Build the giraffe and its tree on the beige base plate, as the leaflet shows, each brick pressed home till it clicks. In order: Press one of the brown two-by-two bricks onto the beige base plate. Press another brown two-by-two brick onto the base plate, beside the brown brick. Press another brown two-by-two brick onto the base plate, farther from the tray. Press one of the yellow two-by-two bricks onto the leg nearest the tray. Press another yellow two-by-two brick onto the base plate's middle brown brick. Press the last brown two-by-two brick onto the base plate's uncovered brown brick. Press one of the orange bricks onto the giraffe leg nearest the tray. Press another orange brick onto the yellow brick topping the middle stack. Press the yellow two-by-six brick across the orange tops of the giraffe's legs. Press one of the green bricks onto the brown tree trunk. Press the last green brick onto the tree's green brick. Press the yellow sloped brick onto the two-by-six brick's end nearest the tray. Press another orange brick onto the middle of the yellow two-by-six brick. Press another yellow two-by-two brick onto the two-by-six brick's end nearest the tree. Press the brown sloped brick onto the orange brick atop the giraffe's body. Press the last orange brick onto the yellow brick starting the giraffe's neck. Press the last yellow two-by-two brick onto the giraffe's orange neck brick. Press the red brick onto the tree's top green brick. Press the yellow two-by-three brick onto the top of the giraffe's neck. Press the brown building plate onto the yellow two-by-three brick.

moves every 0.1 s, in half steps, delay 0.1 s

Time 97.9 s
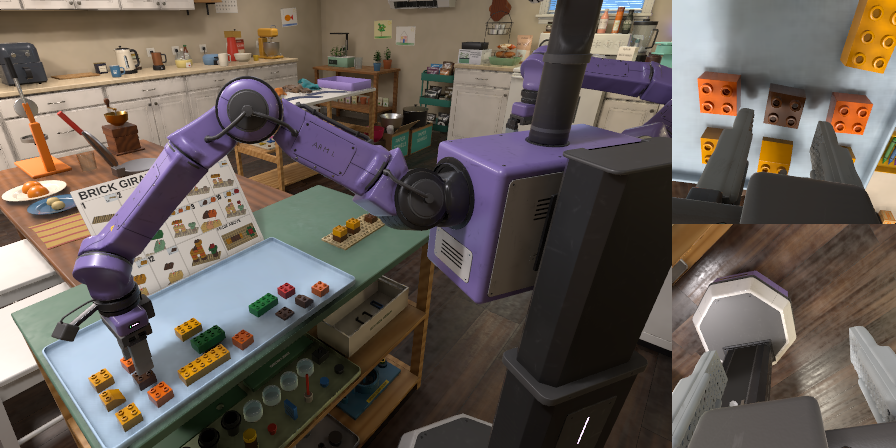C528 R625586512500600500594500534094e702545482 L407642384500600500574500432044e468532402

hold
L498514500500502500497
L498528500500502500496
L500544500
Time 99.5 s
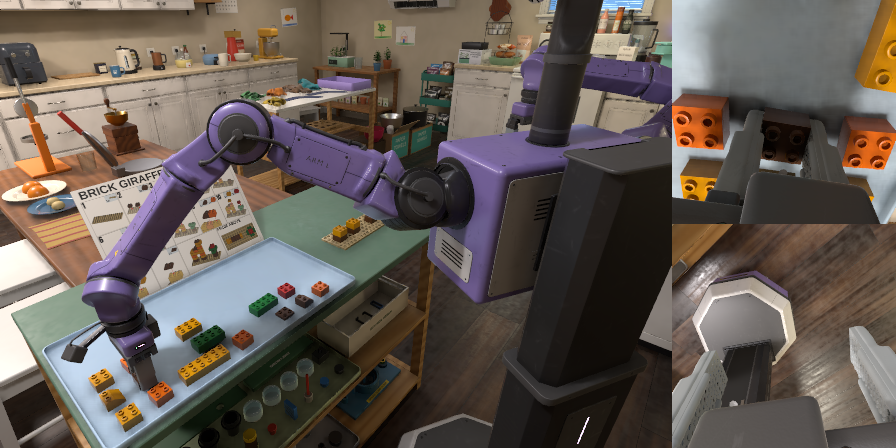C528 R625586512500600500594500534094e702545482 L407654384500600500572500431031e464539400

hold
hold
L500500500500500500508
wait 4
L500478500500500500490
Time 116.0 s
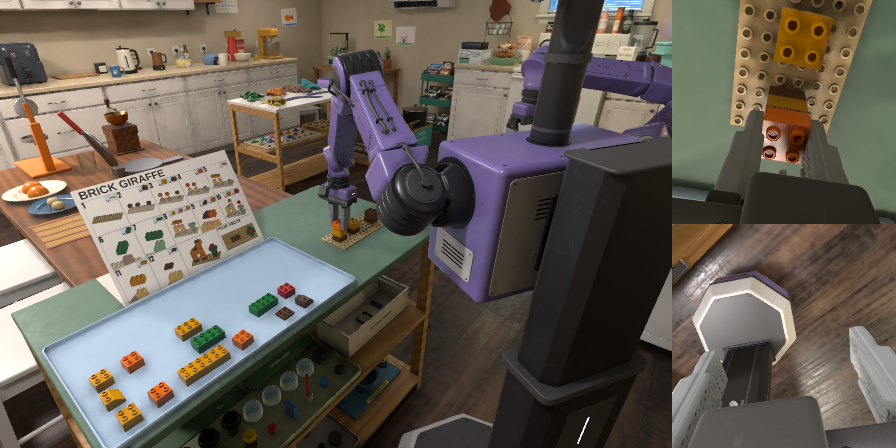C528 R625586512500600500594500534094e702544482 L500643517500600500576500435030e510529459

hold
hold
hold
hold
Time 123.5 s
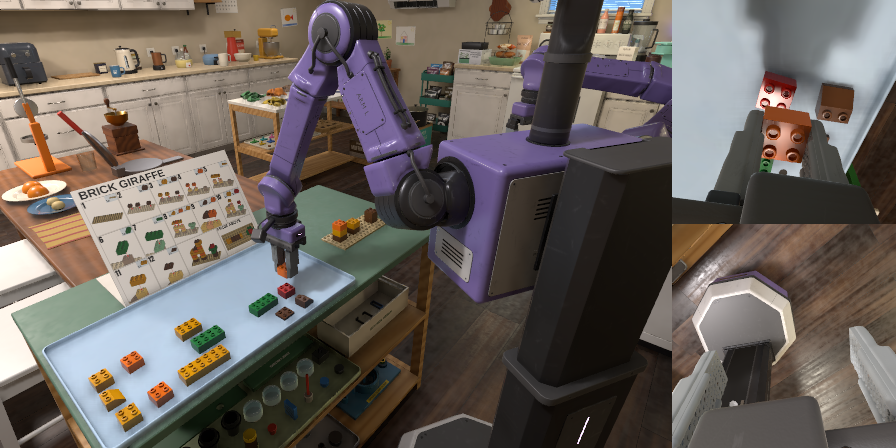C528 R625586512500600500594500534094e702544482 L469637451499600499579500439030e504508431

L568488623502502500500
L566488623
L564488624502502500500
L564490624
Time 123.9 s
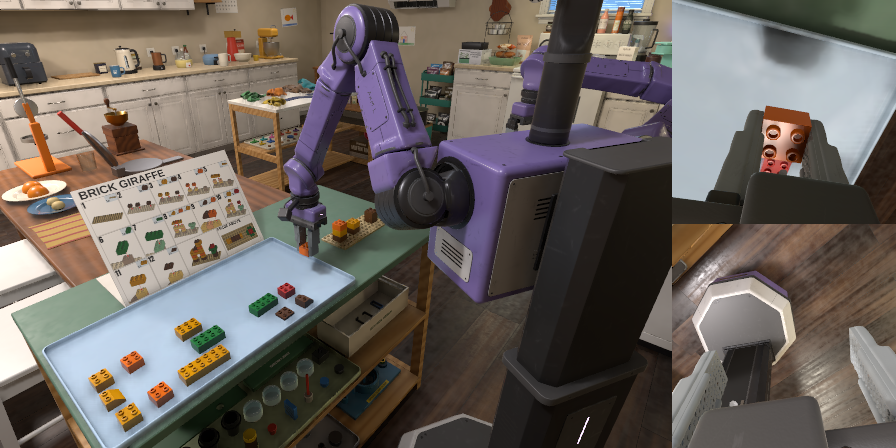C528 R625586512500600500594500534094e702544482 L481635472499600499578500438030e514510440

L564490624501502498500
L563490626
L562492624502502500500
L562494624502502500500
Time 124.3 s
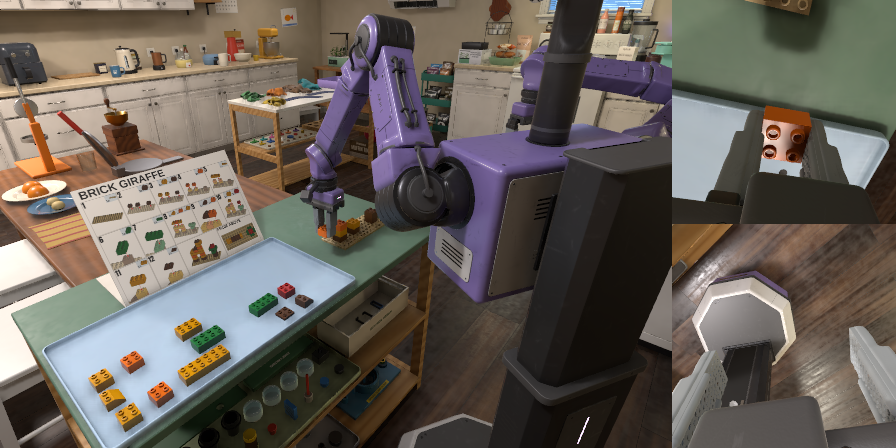C528 R625586512500600500594500534094e702544482 L492633493500600499578500437030e522514448

L564496624
L564498624502502500500e507548546
L561502619502502500500e492552543
L554508606502502500500e484554541
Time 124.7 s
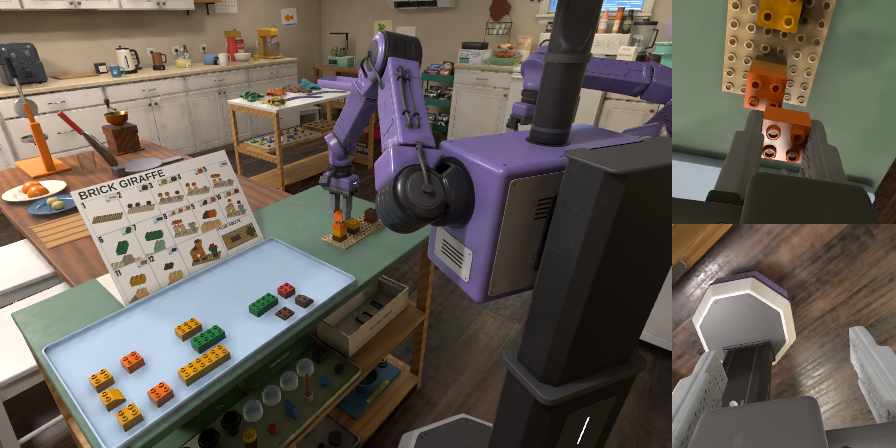C528 R625586512500600500594500534094e702544482 L503633514500600499577500436030e527522457

L536520576
L519530543
L508526515
hold
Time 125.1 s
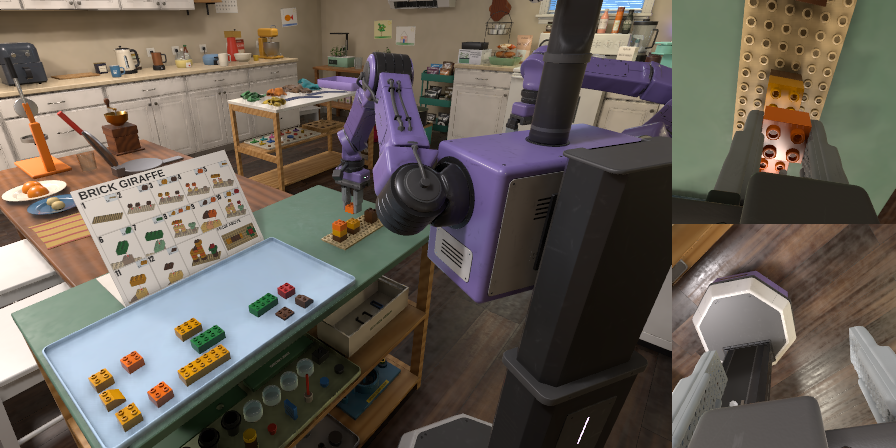C528 R625586512500600500594500534094e702544482 L510635529500600499576499435030e525530463

hold
hold
L498500500
hold
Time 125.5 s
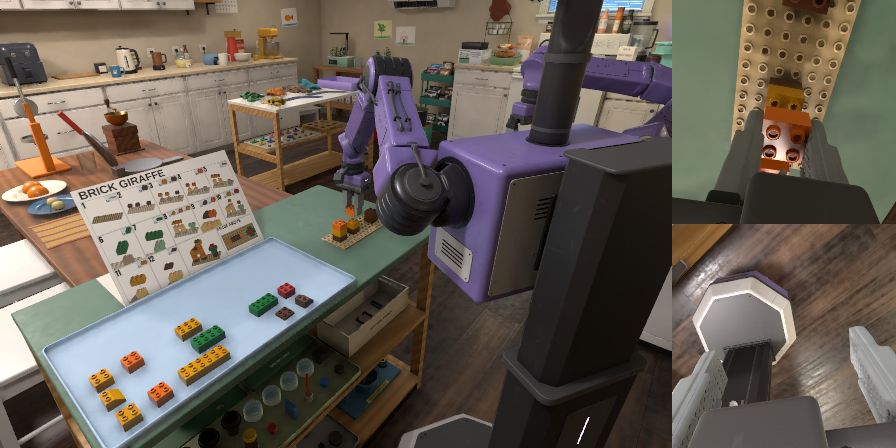C528 R625586512500600500594500534094e702544482 L511637529500600500576500435030e525531464

hold
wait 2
L500510498
L500520498
L500526498
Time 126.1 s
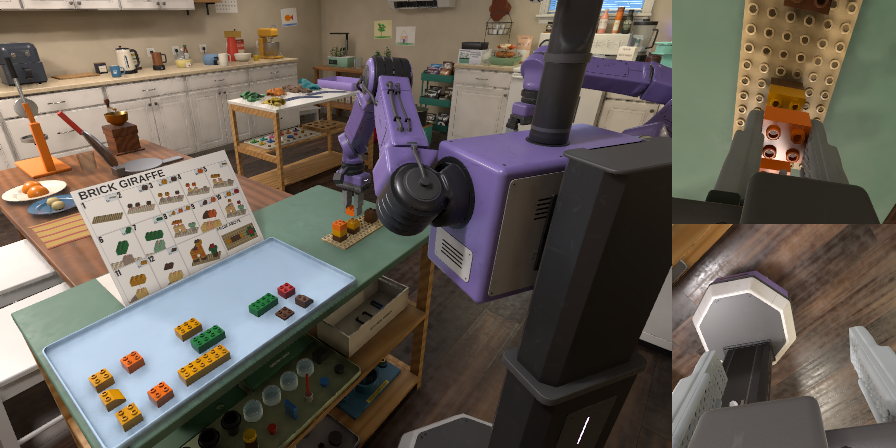C528 R625586512500600500594500534094e702544482 L510637529500600500576500435030e525532464

L498524500
L500518500
L500512500
L500510500
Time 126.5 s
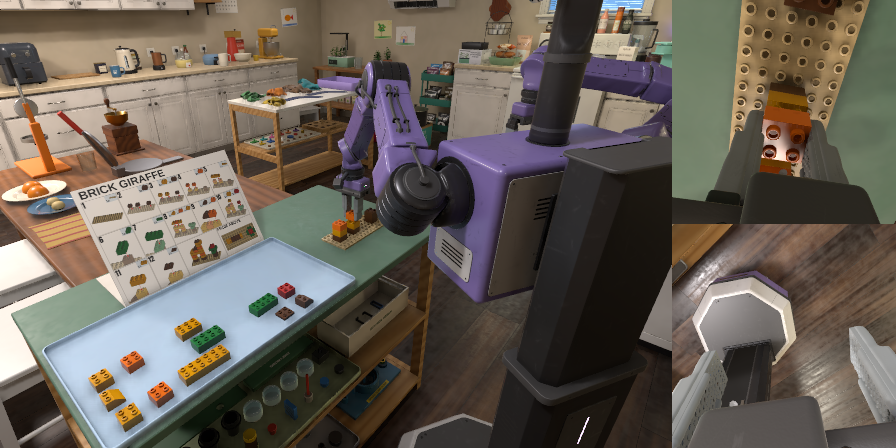C528 R625586512500600500594500534094e702544482 L510642529500600500576500435030e525534465

L500510500
L500510500
L500514498
L500520498
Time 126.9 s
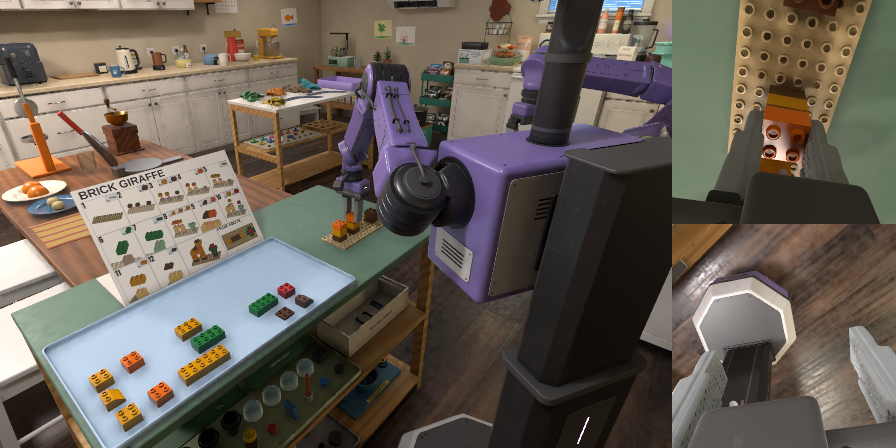C528 R625586512500600500594500534094e702544482 L510643529500600500576500435030e524535466

L500524498
L500520498498500499500
hold
hold
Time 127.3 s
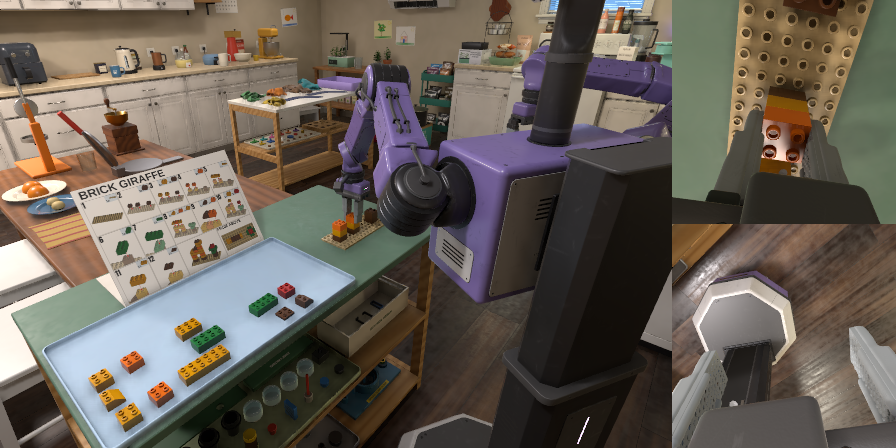C528 R625586512500600500594500534094e702544482 L510643529500600500576500435030e524535466

hold
L500510498
L500502500500500500514
L500500500
hold
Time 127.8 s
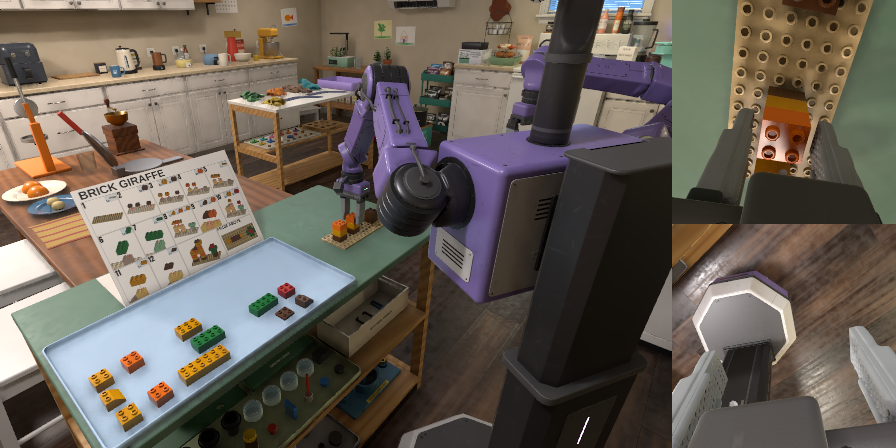C528 R625586512500600500594500534094e702545482 L510644529500600500576500435044e524535466

hold
hold
hold
hold
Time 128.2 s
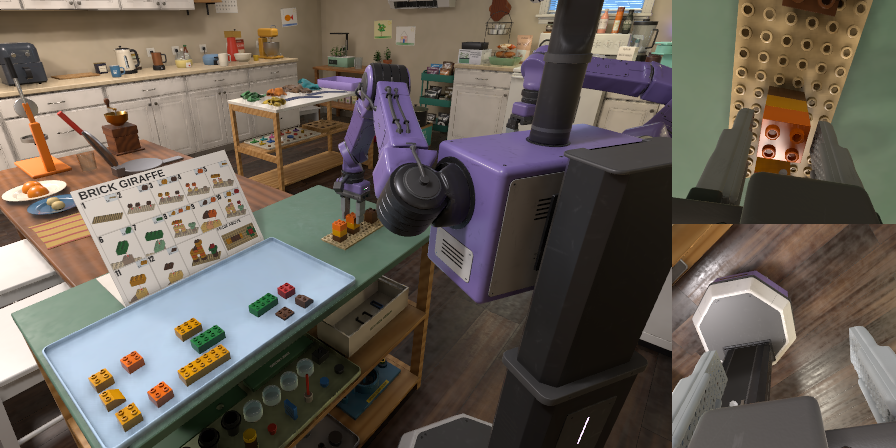C528 R625586512500600500594500534094e702544482 L510643529500600500576500435044e524535466

L498480499
L496458493
L483438467
L468440438
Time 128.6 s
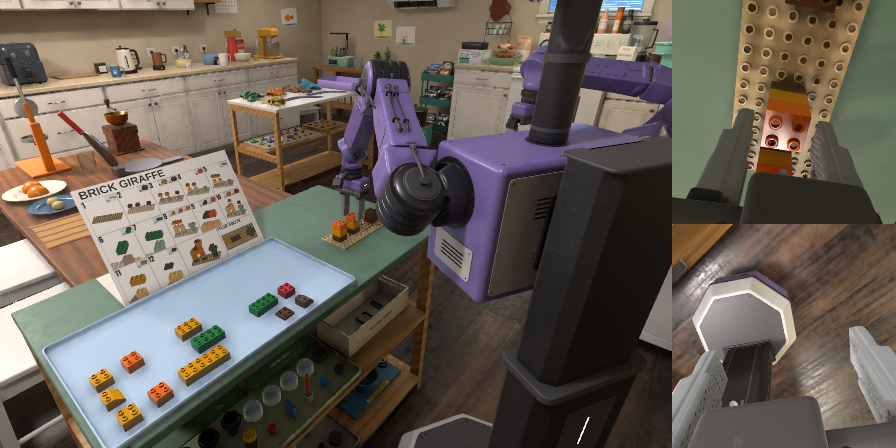C528 R625586512500600500594500534094e702544482 L510639528500600500576500435044e524533465

L448458408
L437482390498502500500
L432500379
L431508375
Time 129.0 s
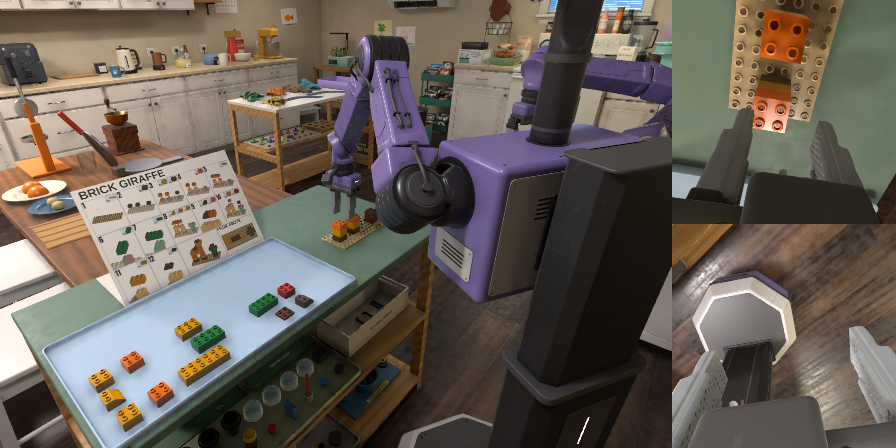C528 R625586512500600500594500534094e702544482 L501633513500600501576501435044e521522456

L431508375e460460446
L431508375500502498500e457466445
L430508378e455472445
L430510378e453476444
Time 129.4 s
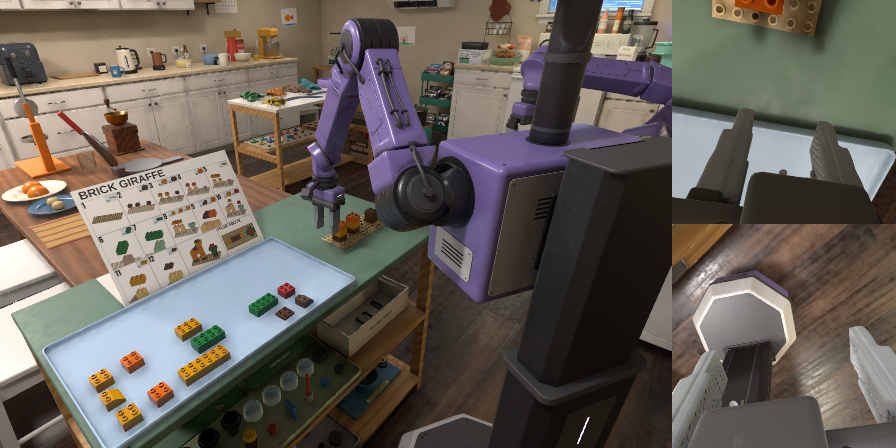C528 R625586512500600500594500534094e702544482 L490634492500600501575500434044e514514446

L430510378498502500500e452480442
L432510377
L432510377
L432510377
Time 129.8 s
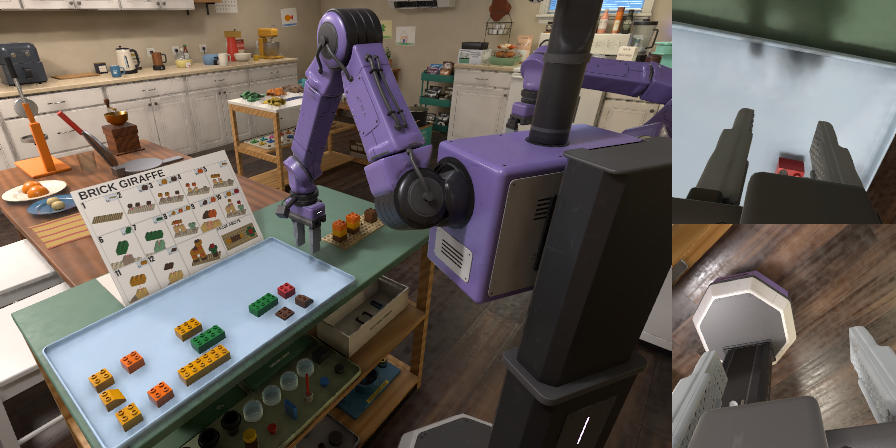C528 R625586512500600500594500534094e702545482 L478636471501600501575500433044e505510436

L432510377
L430510378
L430510378499502502500
L429510376
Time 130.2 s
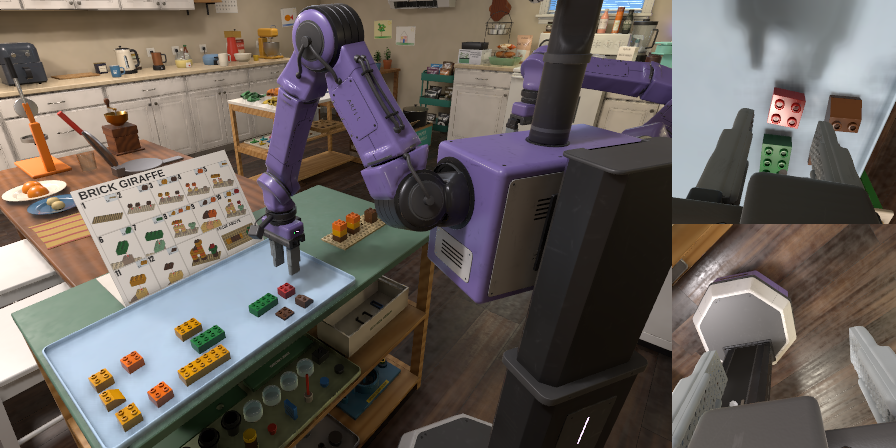C528 R625586512500600500594500534094e702545482 L466638450501600501574500433044e497509424

L429508376
L429508376
L429508376498500500500e469512442
L427510376498502500500e473514457
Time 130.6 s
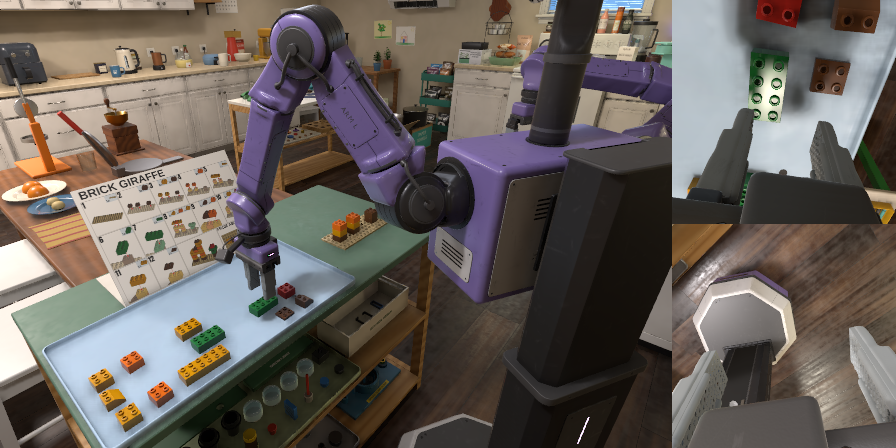C528 R625586512500600500594500534094e702545482 L455639429500600501574500433044e490510411

L427510376e474516470
L427508376e475520473
L428506378e474522478
L434506385e471524485
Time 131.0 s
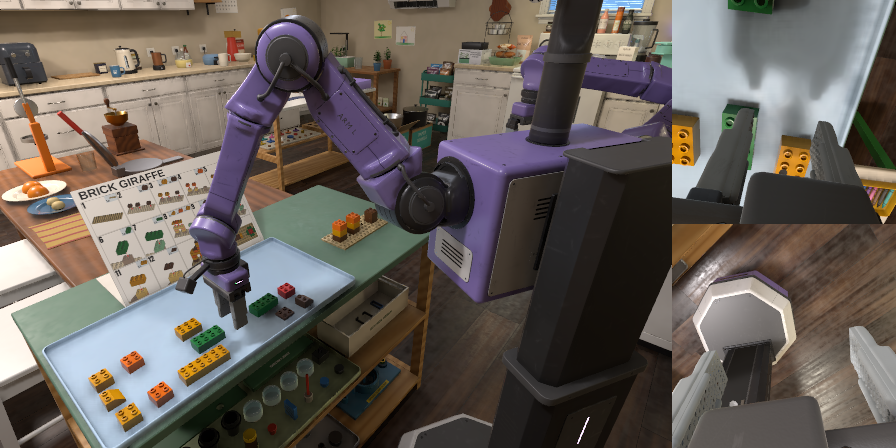C528 R625586512500600500594500534094e702544482 L443641409501600501573500432044e485513403

L445506405e473522490
L460504430e479518497
L476502461e488512501
hold
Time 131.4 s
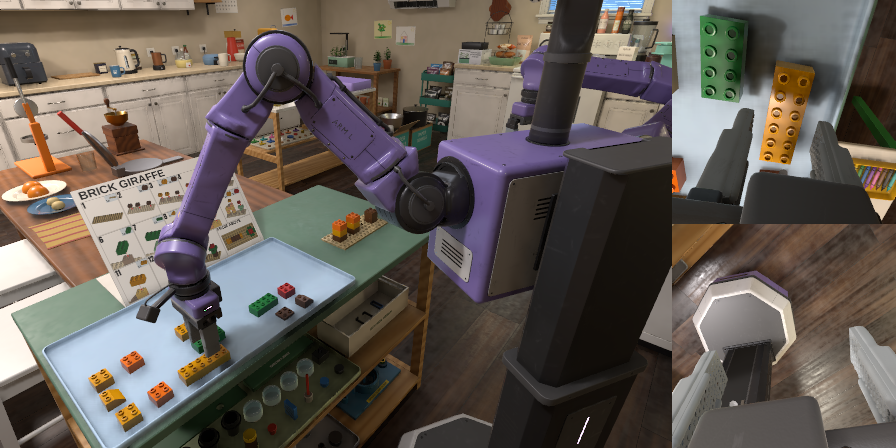C528 R625586512500600500594500534094e702544482 L434642393501600500573500432044e480517400

hold
hold
hold
L498512500500502500497e493508506
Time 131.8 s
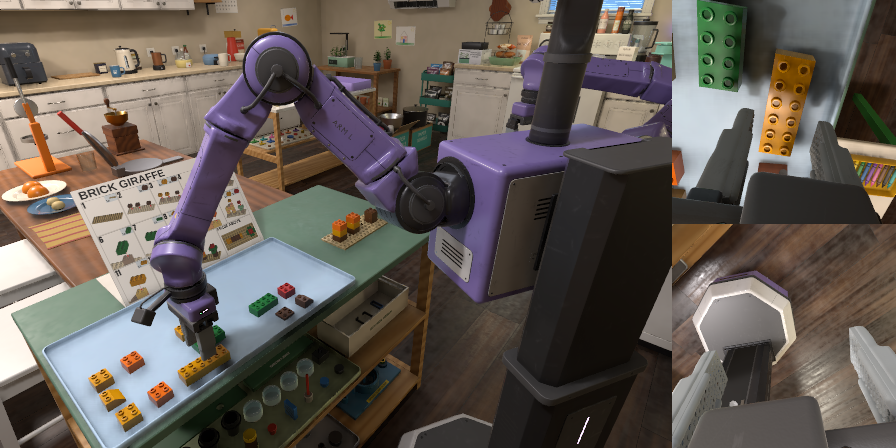C528 R625586512500600500594500534094e702544482 L433642392500600500573500432044e479518400

L500526500500502500496e484516510
L500544500500502500497e473528509
L500552500e469532502
L500550500
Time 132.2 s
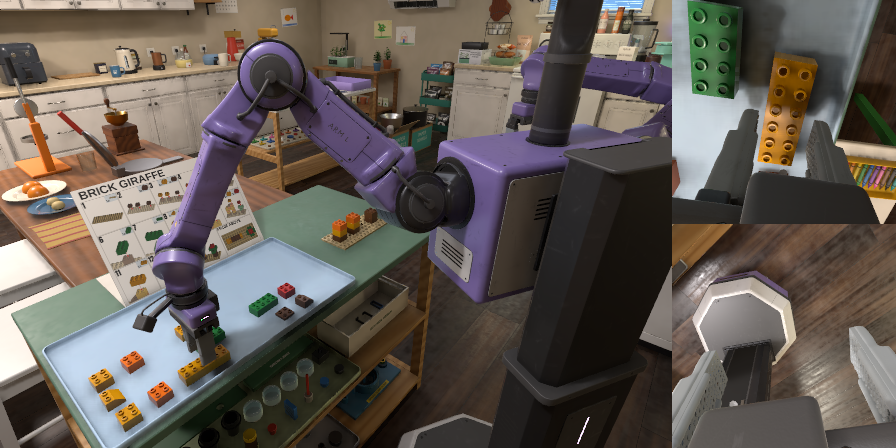C528 R625586512500600500594500534094e702544482 L433647392500600500573500431038e477520402

L500540500
L500524500
hold
hold
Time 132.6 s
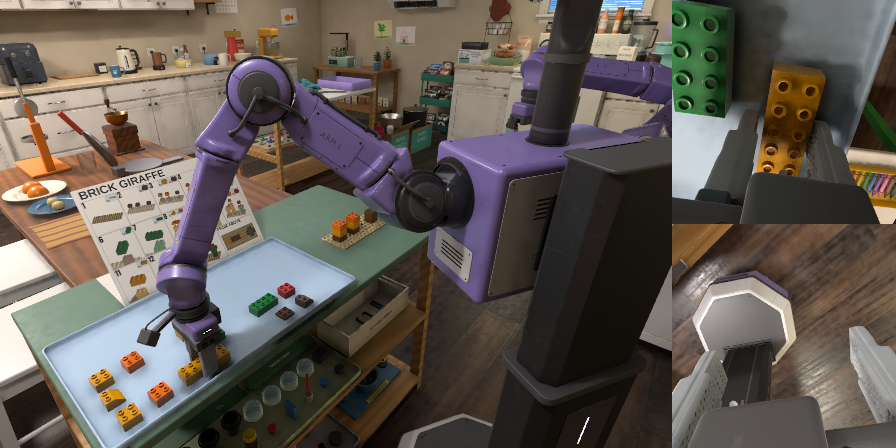C528 R625586512500600500594500534094e702544482 L433653392500600500573500431038e473525401

L502500500500500500497
L502500500500500500496
hold
L500500500500500500497
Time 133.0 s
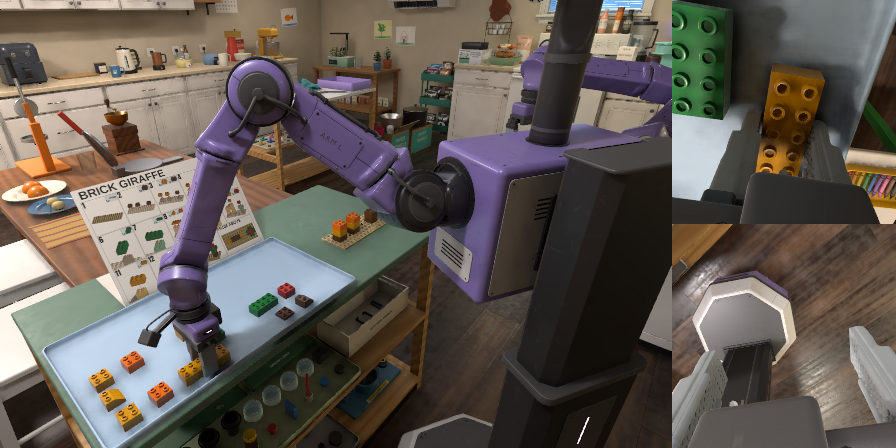C528 R625586512500600500594500534094e702544482 L433654392500600500573500431034e473525401

hold
L500500500500500500497
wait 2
L500498500500500500496
L500498500500500500508
hold
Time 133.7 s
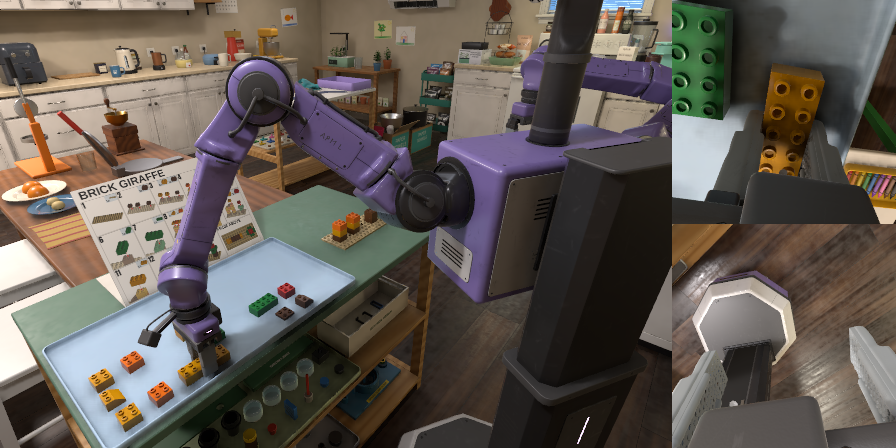C528 R625586512500600500594500534094e702544482 L433654392500600500573500431031e473525401

L500500500
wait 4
L500480500500500500490
L503458503
L512432524
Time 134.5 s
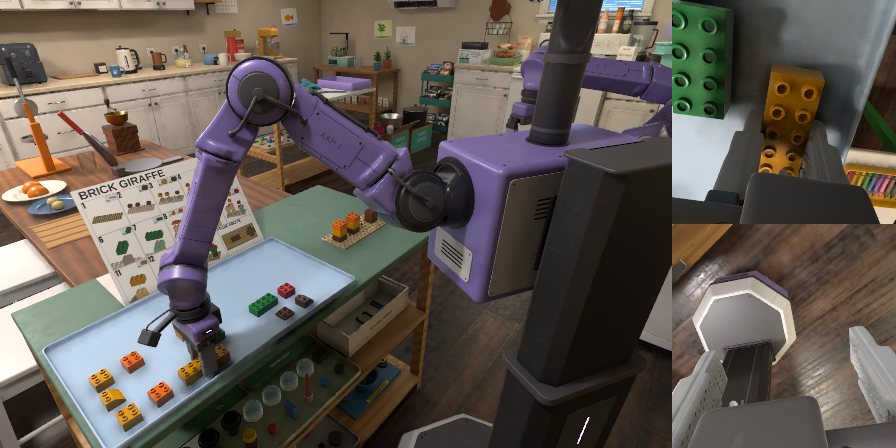C528 R625586512500600500594500534094e702544482 L433653392500600500573500431031e473525401

L526422547
L545438579500498500500
L557462603
L564482616e547472573
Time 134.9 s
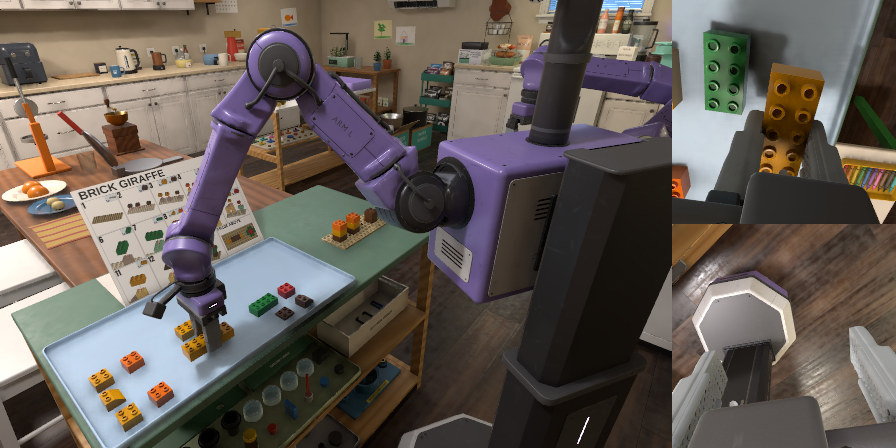C528 R625586512500600500594500534094e702544482 L437641398499600500573500431030e482516406

L565490620e548478575
L566490622
L568490621502498500500
L568488621
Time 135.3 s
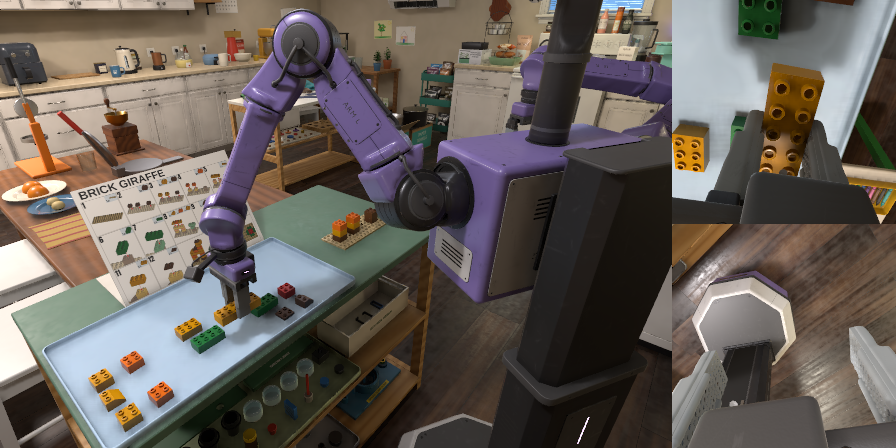C528 R625586512500600500594500534094e702544482 L448639418500600499573500432030e490511419

L568490621
L566490623
L566490623e566500564
L566488623501498498500
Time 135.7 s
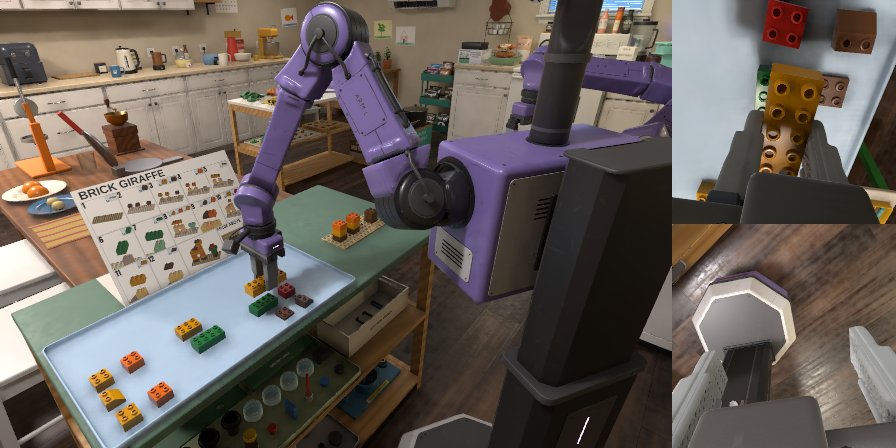C528 R625586512500600500594500534094e702544482 L459637439499600500574500433030e501509430

L566488622
L566488623
L566490623502498500500
L566490623
